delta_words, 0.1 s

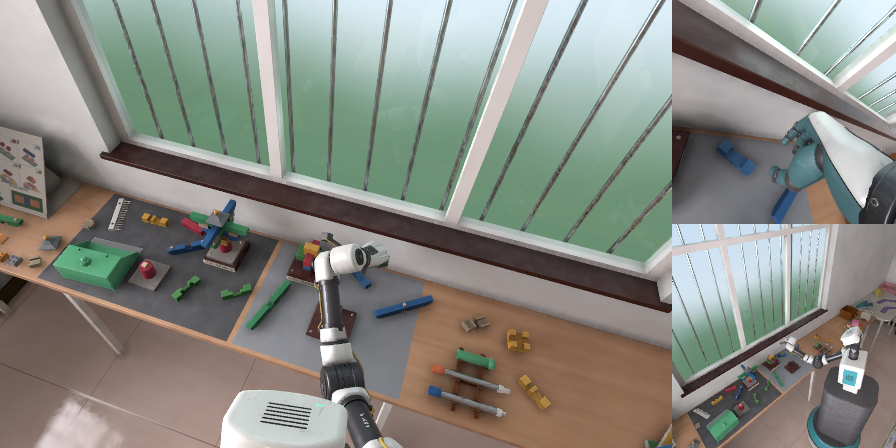R 147 1078 736, 9 99 12, 70 -15 70, 23, tips 15 21 124, 15 73 126, 6 44 74, -10 40 66, -21 39 59. Base. Camera 1228, 3 77 64, 100 -4 0

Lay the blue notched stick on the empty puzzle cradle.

R right 2 down 50 away 9 tipnear 4 cw 7 tipleft 4 close 1t500500501i499500500m500500500r500500499l500500500 B500500500
